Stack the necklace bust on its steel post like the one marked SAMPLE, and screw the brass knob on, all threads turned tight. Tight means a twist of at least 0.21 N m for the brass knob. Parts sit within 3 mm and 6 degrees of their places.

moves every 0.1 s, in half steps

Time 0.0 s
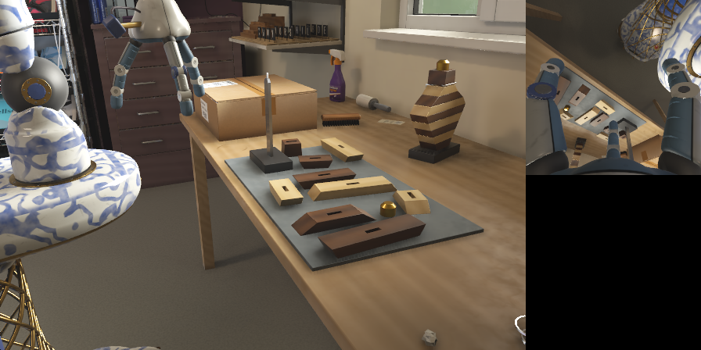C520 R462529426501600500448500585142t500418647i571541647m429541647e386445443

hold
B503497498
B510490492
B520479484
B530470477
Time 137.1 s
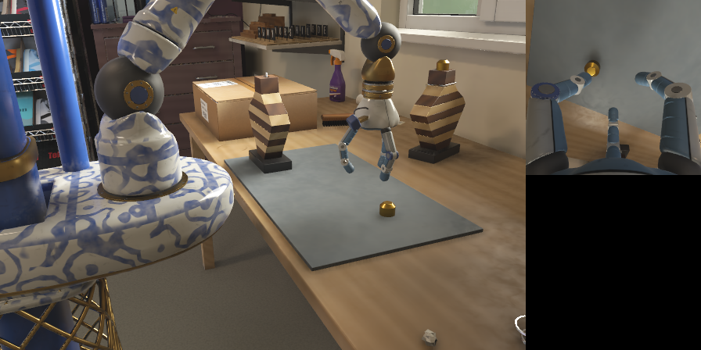C520 R556580469499600501464499593072t500456646i538522647m462522647e494466463

R537542450
R522526467500498498500
R511512485
R504504497
hold
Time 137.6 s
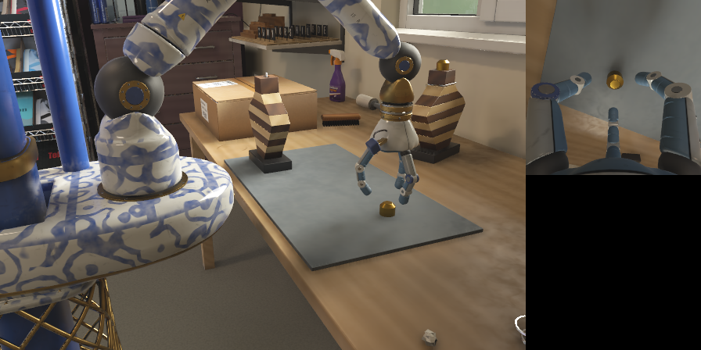C520 R562587461500600500463499593072t500456646i538522647m462522647e501471460

hold
hold
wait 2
R499514504t500505500i495497500m505497500
R497528507t500511500i490495500m510494500
R499536504t500503500i496498500m504498499
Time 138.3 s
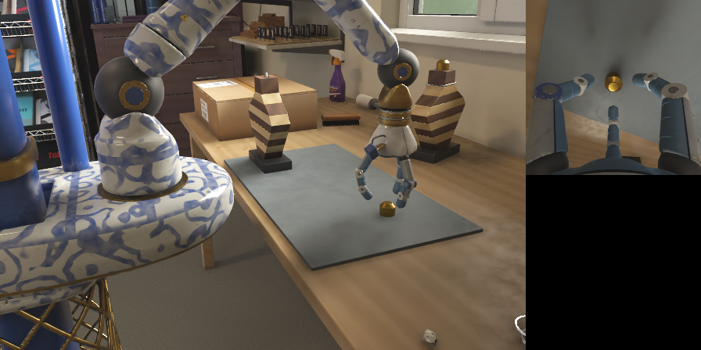C520 R562590462500600500463500593059t500463646i533519647m467519647e502472460

R498538502t500508498i489494497m511494497
R500530500t500503500i497499500m503498500
R500522500i496498499m504498499
R500510500t500508498i490494497m510494497
Rt500499500i501500500m500500501
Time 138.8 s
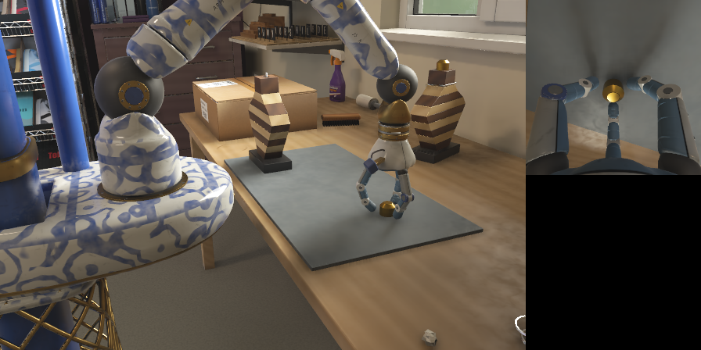C520 R562597462500600500463499593041t500470645i524514644m476514644e505476461

Rt500505499i494496499m506497499
Rt500498501i505503502m495503502
Rt500500501i501500502m500500501
Rt500502501i499499501m502499501
Ri497498501m503498501
Rt500504500i496498500m504498500
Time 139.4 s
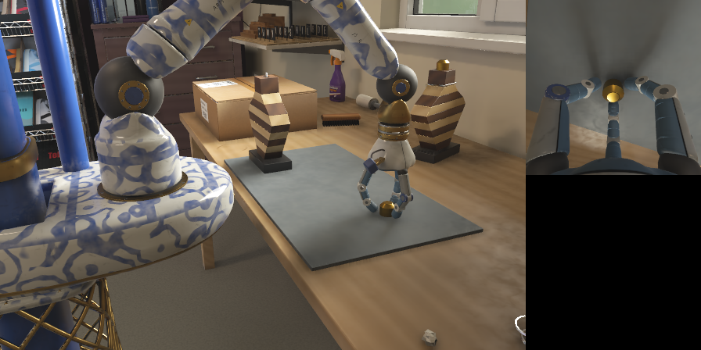C520 R562597462500600500463499593038t500472646i523513646m477513647e505476461

Rt500504500i496498500m504498500
Rt500504500i496498500m504497500
Rt500504500i496498500m504497500
Rt500504500i496498500m504497500
Rt500504500i499500500m501500500
Rt500503499i495498498m505498498
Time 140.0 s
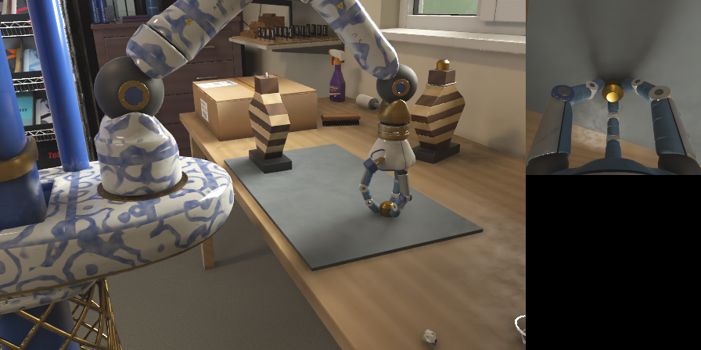C520 R562597462500600500463499593029t500477647i519511647m481510647e505476461

Rt500508496i488493494m513493493
Rt500514493i481488489m520488488
R500498500t500515493i480488488m520488488
R500484500i480489489m519489489e489492508
R498464500
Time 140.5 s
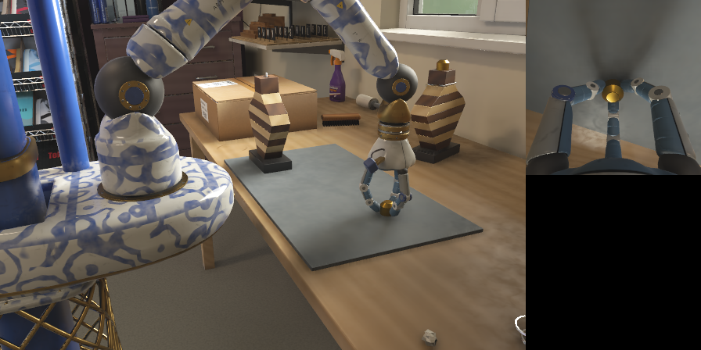C520 R562596462500600500463499593025t500478646i518510646m483510646e505475461

R493442508498496500500
R487426517498488500500
R471418539500474500500
R454416563500458500500
R444422575500446500500
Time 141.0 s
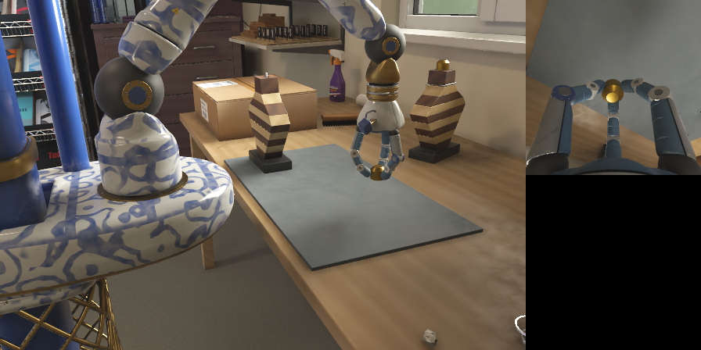C520 R555576471500600500446500584025t500478646i518510646m483509646e492464461

R439428580500442502500
R439430582500440502500
R438430584500438502500
R438430584500440502500
R440430584500440502500
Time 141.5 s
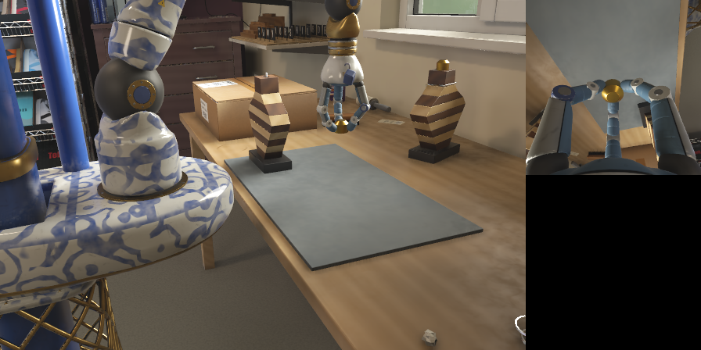C520 R538557492500600500410500543025t500478646i518510646m483509646e476454460

R439432582500440500500
R439432582500440502500e462486504
R437432582502440502500
R438434584502440502500
R438438586500440502500
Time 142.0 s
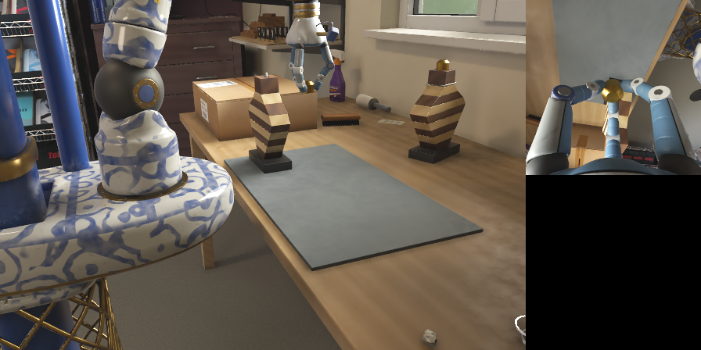C520 R521539515501600500401501488025t500478646i518510646m483509646e467450460

R437444589500440502500
R433454591500440502500
R429462592500444500500
R433478590502456500500
R437494582502470502500
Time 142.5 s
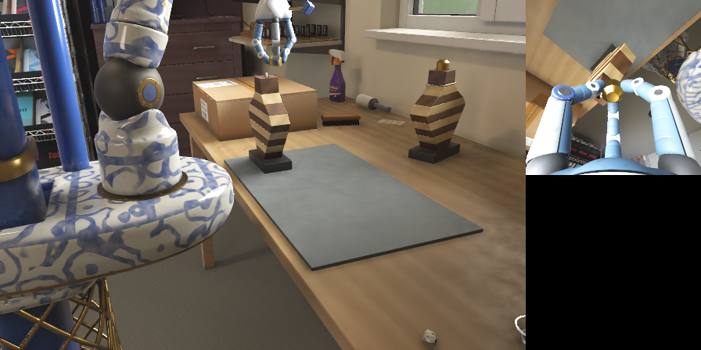C520 R503528539501600500420500441025t500478646i518510646m483509646e465453468

R454502563500484502500
R470504541500494500500
R486502519502498500500
Rm518489490
hold
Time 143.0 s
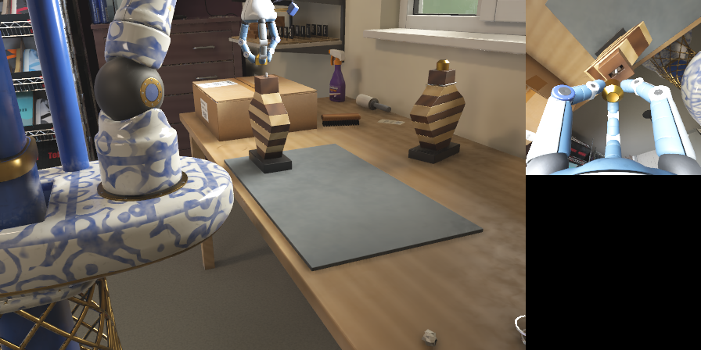C520 R495528549500600500425500434025t500478646i518510646m483509646e465456474

hold
R500500500
hold
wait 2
R508506490
R515516485
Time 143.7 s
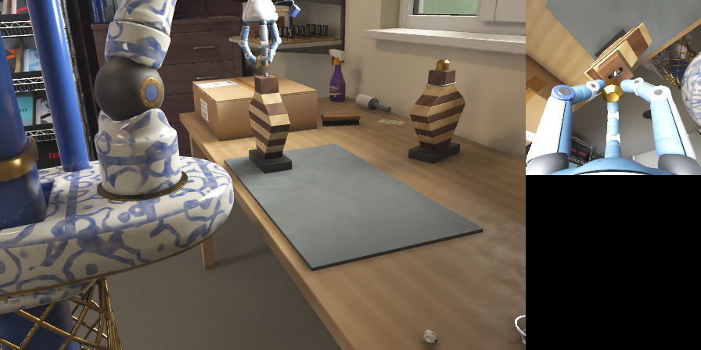C520 R497530548500600500425500434025t500478646i518510646m483509646e465455473

R515520485
R510520490
R505516495
R502514498
R500512500
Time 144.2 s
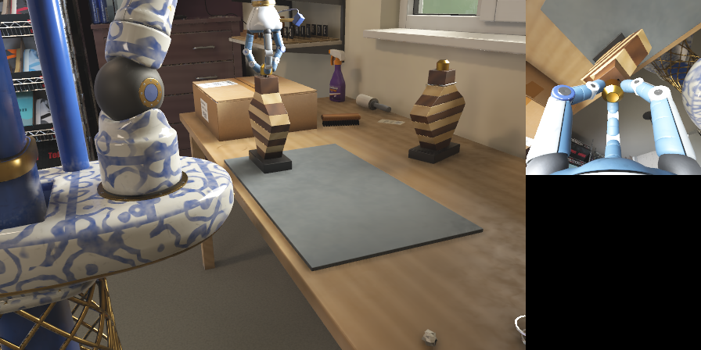C520 R499535546500600500424500434025t500478646i518510646m483509646e466455473

R500510500
Ri482488490m518490491e495502505
hold
R500502500
hold
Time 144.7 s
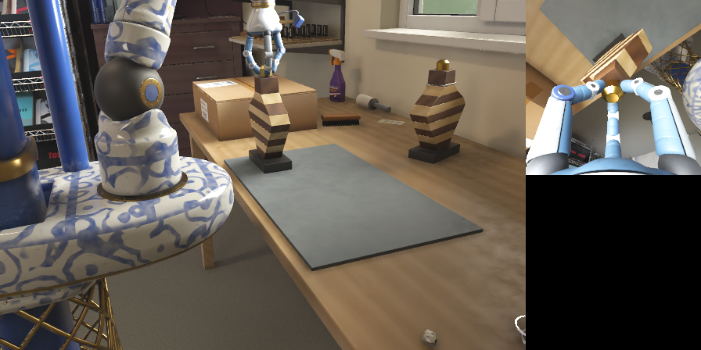C520 R499535546501600500425501434025t500479646i518510646m483509646e466456473

R500502500500506502500
R500502500500534500500
R500502500500566500500
R500502500500590500500
R502502500500606500500
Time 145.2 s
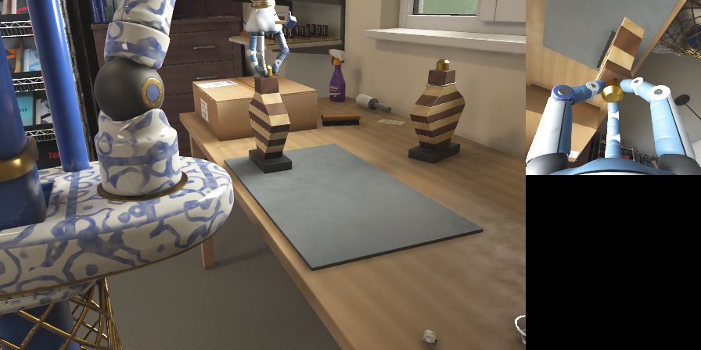C520 R498535546500600500402500480025t500479646i518510646m483510646e465456474

R500502500500614500500
R502502500500614500500
R502502500498614500500
R502502500498614498500e480502512
R502502498500614498500
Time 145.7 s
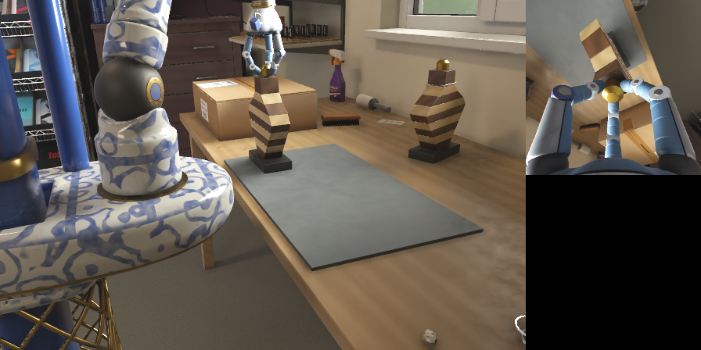C520 R498535546500600500434500575025t500479646i518510646m483510646e461456476

R502502498500614498500
R502502498500614500500i481490490m518489490
R502502498500614500500
R502502498500614500500
R502502498498614498500
